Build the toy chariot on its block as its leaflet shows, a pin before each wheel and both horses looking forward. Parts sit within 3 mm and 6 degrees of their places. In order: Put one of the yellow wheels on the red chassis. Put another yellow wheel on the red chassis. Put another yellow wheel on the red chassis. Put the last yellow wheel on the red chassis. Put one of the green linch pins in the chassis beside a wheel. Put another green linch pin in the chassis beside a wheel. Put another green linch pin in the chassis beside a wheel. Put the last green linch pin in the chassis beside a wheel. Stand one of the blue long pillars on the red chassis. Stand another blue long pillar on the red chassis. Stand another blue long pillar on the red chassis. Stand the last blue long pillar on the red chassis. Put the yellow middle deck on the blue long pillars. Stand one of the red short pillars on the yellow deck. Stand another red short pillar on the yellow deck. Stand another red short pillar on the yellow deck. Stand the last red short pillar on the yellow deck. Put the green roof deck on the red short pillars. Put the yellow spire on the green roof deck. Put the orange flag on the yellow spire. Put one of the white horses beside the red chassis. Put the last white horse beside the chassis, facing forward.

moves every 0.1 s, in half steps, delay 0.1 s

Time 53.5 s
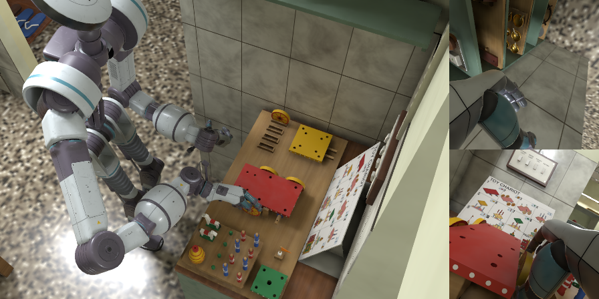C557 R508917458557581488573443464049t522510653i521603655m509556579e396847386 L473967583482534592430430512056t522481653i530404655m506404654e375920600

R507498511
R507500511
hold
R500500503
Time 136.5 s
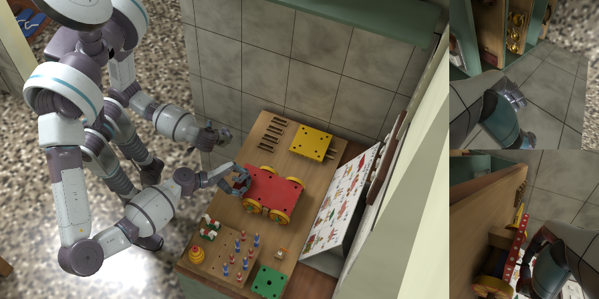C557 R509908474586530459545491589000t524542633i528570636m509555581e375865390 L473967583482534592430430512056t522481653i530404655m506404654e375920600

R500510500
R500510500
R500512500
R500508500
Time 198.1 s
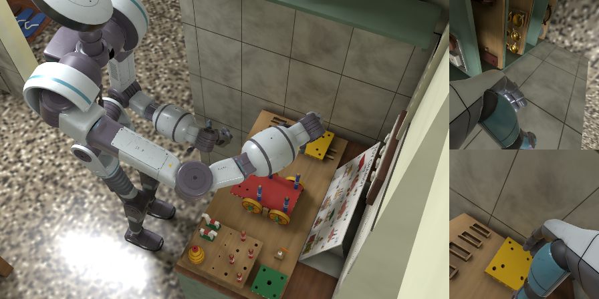C557 R566900524500600500541500591095t521495653i529611655m506609655e463839441 L473967583482534592430430512056t522481653i530404655m506404654e375920600

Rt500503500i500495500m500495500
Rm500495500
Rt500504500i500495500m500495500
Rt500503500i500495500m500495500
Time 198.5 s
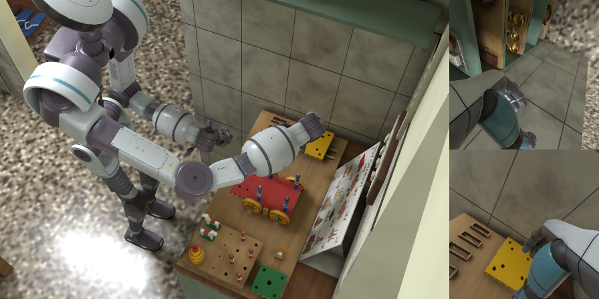C557 R566899524500600500541500591089t521496654i529606655m506604655e463839441 L473967583482534592430430512056t522481653i530404655m506404654e375920600

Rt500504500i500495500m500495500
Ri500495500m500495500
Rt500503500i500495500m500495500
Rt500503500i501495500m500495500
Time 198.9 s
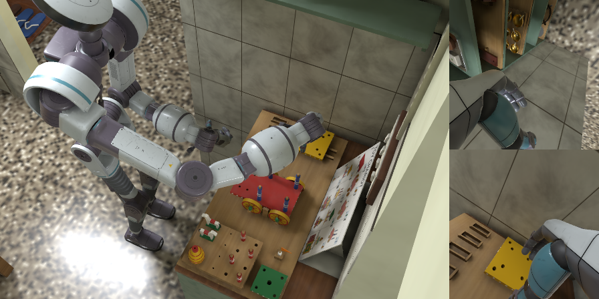C557 R566900524500600500541500591077t521500654i529599655m506597655e463839441 L473967583482534592430430512056t522481653i530404655m506404654e375920600

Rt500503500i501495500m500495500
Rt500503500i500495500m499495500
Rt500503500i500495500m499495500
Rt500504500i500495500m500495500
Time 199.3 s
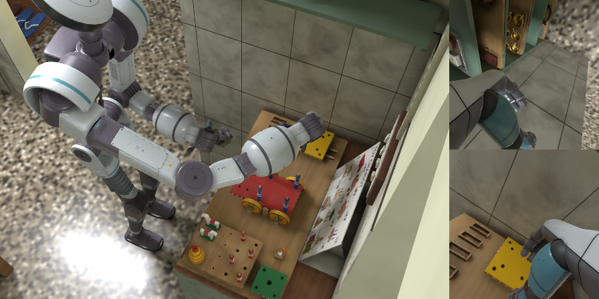C557 R566900524500600500541500591067t521504654i530593655m506591655e463839441 L473967583482534592430430512056t522481653i530404655m506404654e375920600

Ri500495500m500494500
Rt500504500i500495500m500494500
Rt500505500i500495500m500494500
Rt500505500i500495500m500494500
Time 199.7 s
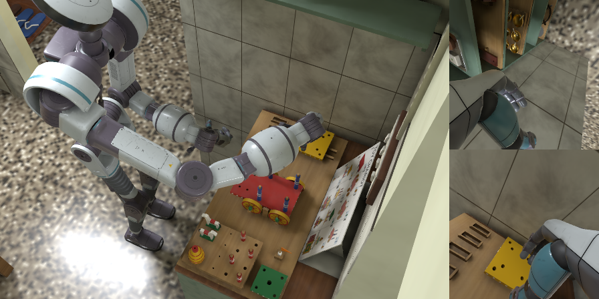C557 R566900524500600500541500591058t521508654i530587655m506584655e463839441 L473967583482534592430430512056t522481653i530404655m506404654e375920600

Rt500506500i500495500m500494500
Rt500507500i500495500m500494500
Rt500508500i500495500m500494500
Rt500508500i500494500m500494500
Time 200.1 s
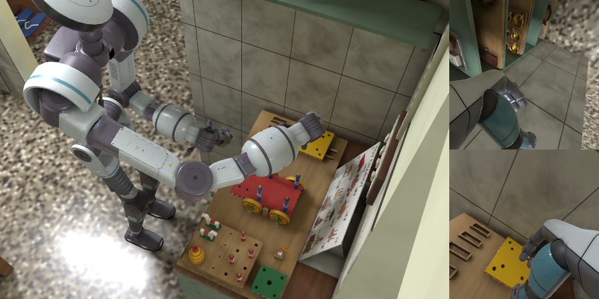C557 R566900524500600500541500591042t522516654i530580655m506576655e463839441 L473967583482534592430430512056t522481653i530404655m506404654e375920600

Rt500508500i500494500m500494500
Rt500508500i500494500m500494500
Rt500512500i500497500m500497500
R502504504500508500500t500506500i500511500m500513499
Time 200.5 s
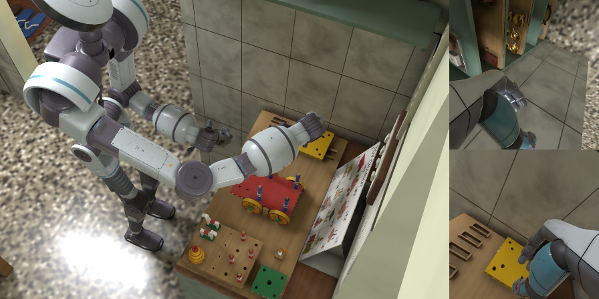C557 R566900524500600500541500591024t522526654i530573655m506568655e463839441 L473967583482534592430430512056t522481653i530404655m506404654e375920600

R505508506502520501500t500499500i500516500m500522500
R507514511503536500500t500493500i500517500m500517500
R509516512503550500500t500490500i500513500m500516500
R508520516503558500500t500489500i500512500m500513500
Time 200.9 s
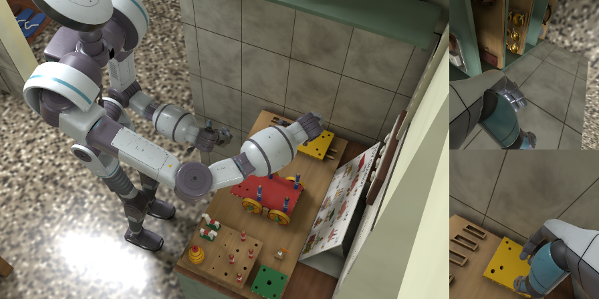C557 R568902526499600501557499582042t522526654i530590655m506588655e462840439 L473967583482534592430430512056t522481653i530404655m506404654e375920600

R509518517504562498500t500489500i500511500m500513500
R509520517504564498500t500488500i500511500m500511500
R509520515504564498500t500488500i500511500m500511500e499508507
R508522516503564500500t500489500i500511500m500511500e504516518
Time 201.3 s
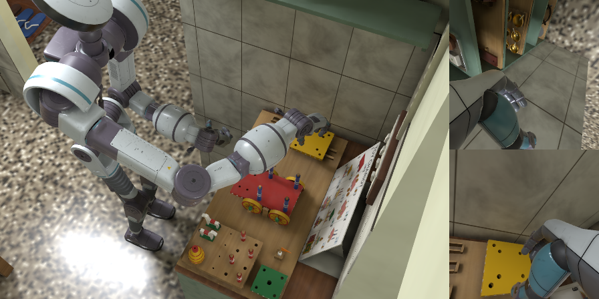C557 R569905529500600504583498555068t521514654i530602655m506602655e461841438 L473967583482534592430430512056t522481653i530404655m506404654e375920600

R509520517503564500500t500489500i500511500m500511500e505524529
R508524519503564500500t500489500i500511500m500511500e507534541
R509520517501562498500t500489500i500511500m500511500e509532547
R511518516501562498500t500489499i500506500m500511500e512528557
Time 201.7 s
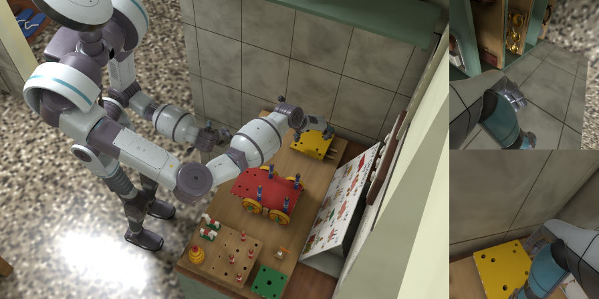C557 R572910532502600507600498507101t521497654i530619655m506618655e462847446 L473967583482534592430430512056t522481653i530404655m506404654e375920600

R509524517501564498500t500490497i500509498m500511499e514528564
R508518516501560498500t500490496i500510496m500511497e514522567
R505520514500550500500t500488495i500513495m500511496e512518563
R505516509500534500500t500487494i500512494m500511494
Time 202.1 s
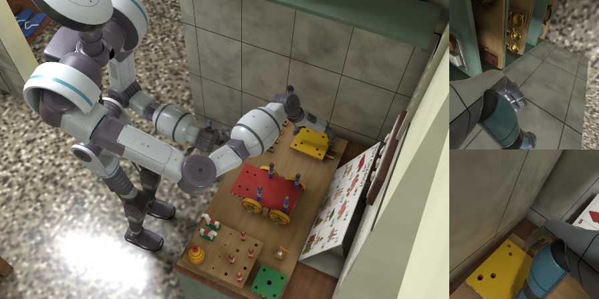C557 R573913535505600508595498470119t521486651i530629653m506631654e464851455 L473967583482534592430430512056t522481653i530404655m506404654e375920600

R504518505498518499500t498489493i500511493m500510493
R500516503t497494495
Rt500497497
R502502501
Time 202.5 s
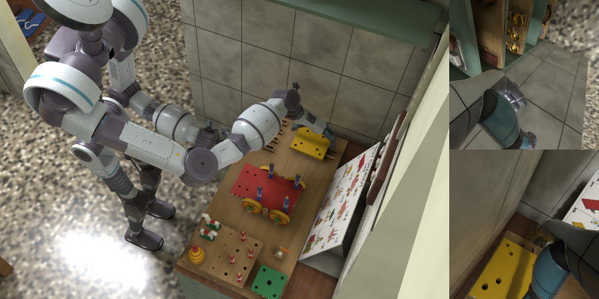C557 R574917536506600508589498455119t519473644i530643645m505644646e465853462 L473967583482534592430430512056t522481653i530404655m506404654e375920600

hold
hold
R500512500500500503500
R502532504
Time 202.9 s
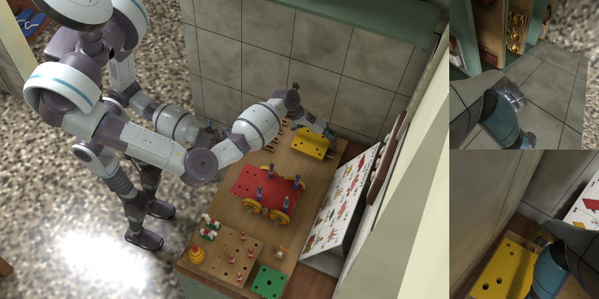C557 R574917537506600507589498455119t521472643i530644645m505644645e465853462 L473967583482534592430430512056t522481653i530404655m506404654e375920600

R502544504
R502538504
R503520500
hold
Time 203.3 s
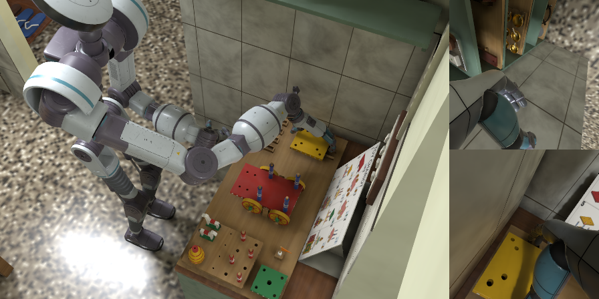C557 R575924537505600507589499455119t521472643i530644645m505644645e464856465 L473967583482534592430430512056t522481653i530404655m506404654e375920600

hold
Ri500499500
Rt501504503i500496503m500497503
R500502500499500502500t501505503i500495503m500496503
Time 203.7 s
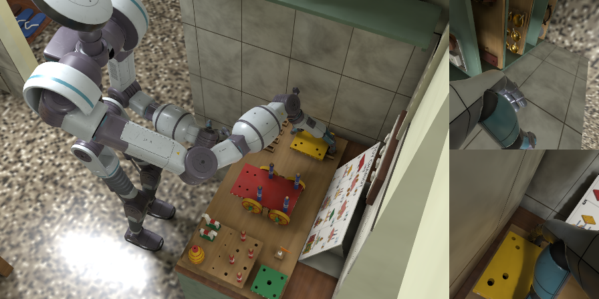C557 R575925537505600507589499455119t521472644i530643645m505644646e464856465 L473967583482534592430430512056t522481653i530404655m506404654e375920600

Ri500495504m500495504
Ri500495503m500495503
Rt500502501i500495503m500495503
Ri500499500m500495503
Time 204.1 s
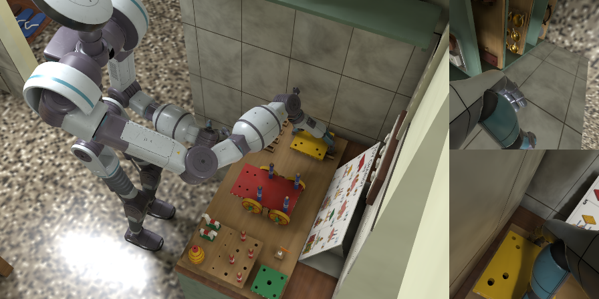C557 R575925537504600507589499455119t522477646i530638649m506638650e464856466 L473967583482534592430430512056t522481653i530404655m506404654e375920600

Rt500502502m500495503
Rt500499500i500498501m501500500
Rt500505501i500494502m500499499
Rt500510502i500491503m500497499
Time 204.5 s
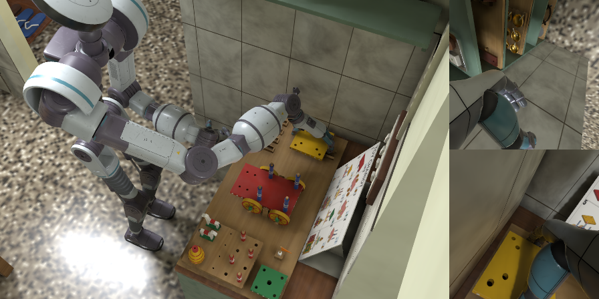C557 R575925537504600507589499455119t522477647i530637649m506636652e464856466 L473967583482534592430430512056t522481653i530404655m506404654e375920600

Rt500513503i500490503m500495500
Rt500510503m500495501
hold
Rt499508502i499489504
hold
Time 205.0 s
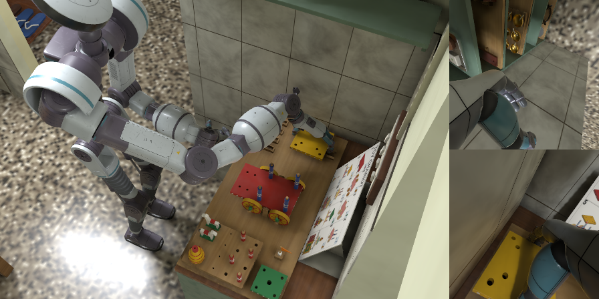C557 R575925537504600507589499455119t522481648i530637649m506636651e464856466 L473967583482534592430430512056t522481653i530404655m506404654e375920600

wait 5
R501502498
Rt498507501i500488504m500494501
hold
hold
R500498500
R500492500
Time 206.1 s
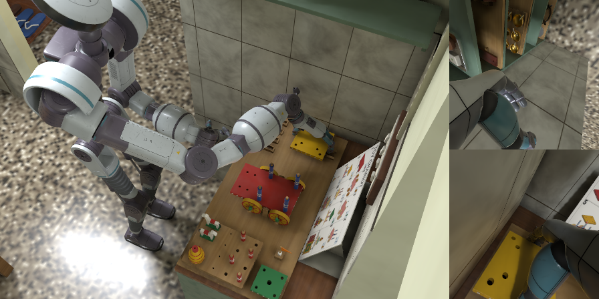C557 R575925537504600507589499455119t522481648i530637650m506636651e464856466 L473967583482534592430430512056t522481653i530404655m506404654e375920600

R501486498
R501478498e506486489
R497476498e504486488
R497474498e503488487
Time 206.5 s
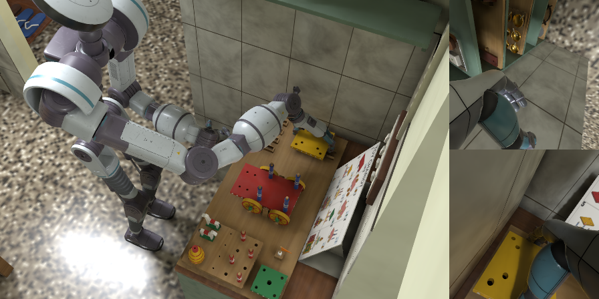C557 R575922537504600507589499455119t522481648i530637650m506636651e465855464 L473967583482534592430430512056t522481653i530404655m506404654e375920600

R500472497e502490491
R500480497e502490494
R498490499
hold
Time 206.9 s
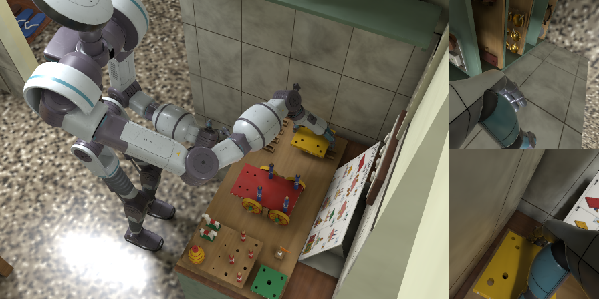C557 R575918536504600507589499455119t522481648i530637650m506636651e465853463 L473967583482534592430430512056t522481653i530404655m506404654e375920600

hold
Rt498506501m500493501
hold
hold
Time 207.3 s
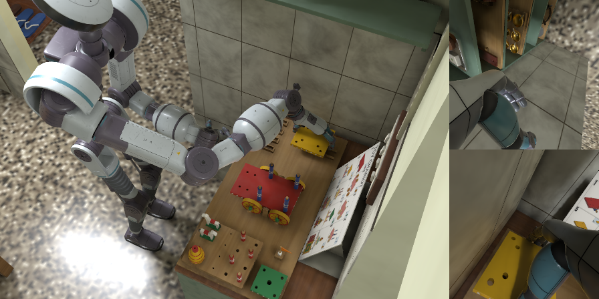C557 R574917536504600507589499455119t522481648i530637650m506636651e465853463 L473967583482534592430430512056t522481653i530404655m506404654e375920600

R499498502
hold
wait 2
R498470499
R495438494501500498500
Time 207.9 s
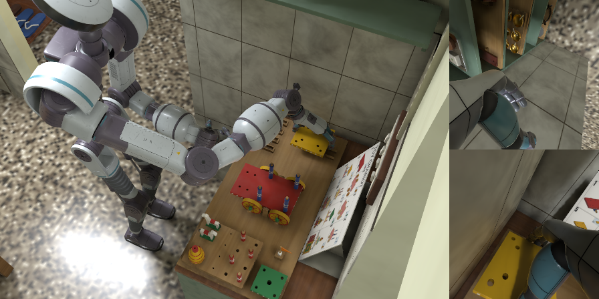C557 R574917536504600507589499455119t521480648i530636650m506636651e465853463 L473967583482534592430430512056t522481653i530404655m506404654e375920600

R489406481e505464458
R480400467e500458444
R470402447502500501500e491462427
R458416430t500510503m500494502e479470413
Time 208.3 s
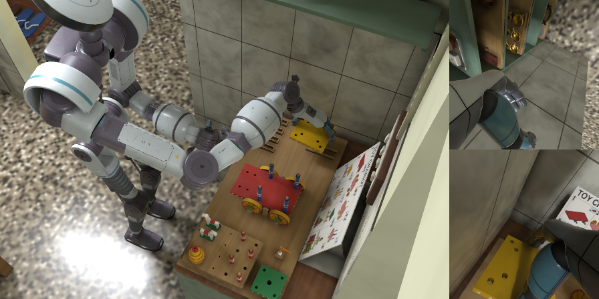C557 R571896531506600508589498455119t520486649i530627653m506631652e465845451 L473967583482534592430430512056t522481653i530404655m506404654e375920600

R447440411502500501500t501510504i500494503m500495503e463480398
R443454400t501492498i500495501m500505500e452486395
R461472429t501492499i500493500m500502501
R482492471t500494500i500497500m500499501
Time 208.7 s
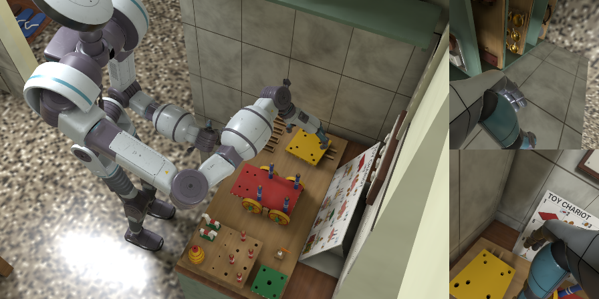C557 R561886513507599508589498455119t521484649i530619655m506632653e457842432 L473967583482534592430430512056t522481653i530404655m506404654e375920600

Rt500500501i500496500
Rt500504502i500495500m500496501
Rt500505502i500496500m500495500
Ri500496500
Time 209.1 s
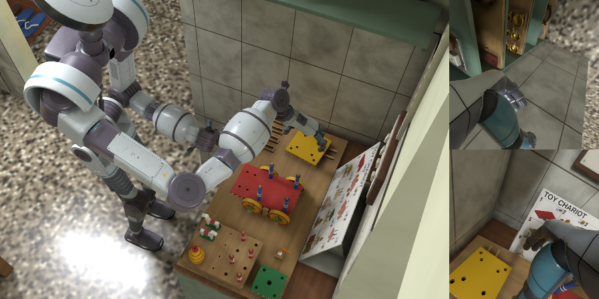C557 R561886514506599508589499455116t521485651i530614655m506628655e457842432 L473967583482534592430430512056t522481653i530404655m506404654e375920600

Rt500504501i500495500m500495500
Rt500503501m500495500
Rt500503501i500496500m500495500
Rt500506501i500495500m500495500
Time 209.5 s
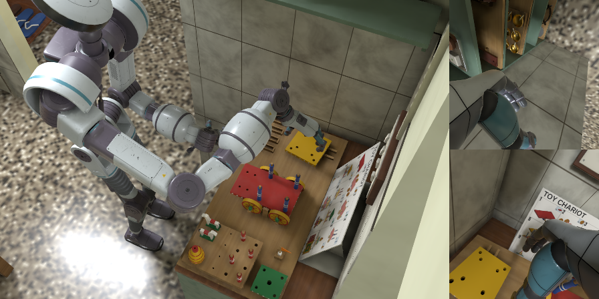C557 R560886513506600508589499455104t521490653i530609655m506620654e457842432 L473967583482534592430430512056t522481653i530404655m506404654e375920600

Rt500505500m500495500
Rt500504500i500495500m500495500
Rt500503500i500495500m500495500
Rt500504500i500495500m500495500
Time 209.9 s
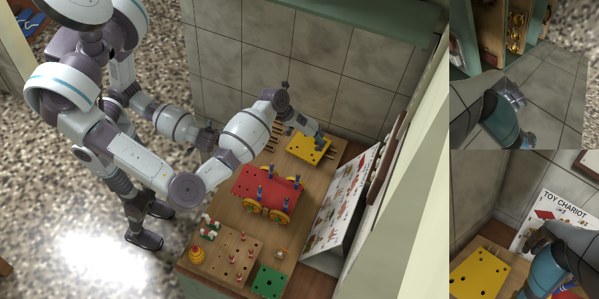C557 R560886513506600508589499455093t521496653i530604655m506615654e457842432 L473967583482534592430430512056t522481653i530404655m506404654e375920600

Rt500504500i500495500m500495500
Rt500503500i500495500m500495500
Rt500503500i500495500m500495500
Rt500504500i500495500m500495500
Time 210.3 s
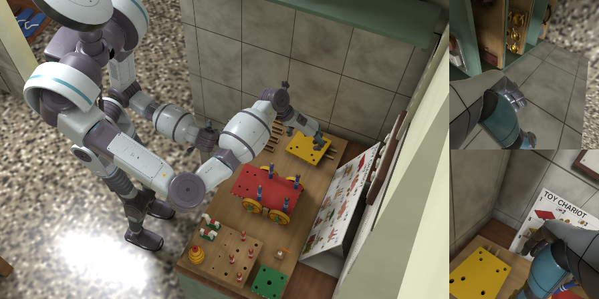C557 R560886513505600508589499455081t522501654i530597655m506608654e457842432 L473967583482534592430430512056t522481653i530404655m506404654e375920600

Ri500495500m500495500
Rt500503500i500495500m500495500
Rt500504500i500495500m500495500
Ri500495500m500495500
